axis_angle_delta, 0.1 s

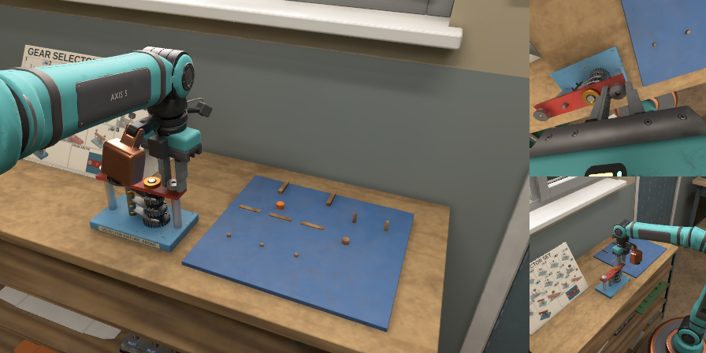R 544 -93 132, 0 1 -100, -42 -91 -1, 27. Base. Camera -205 -328 619, 85 6 -52, 9 -100 3

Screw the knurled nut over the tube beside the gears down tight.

position: 0.0 0.1 0.0; rotation: 0.00 0.00 -1.00 13.0; gripper: 1.8
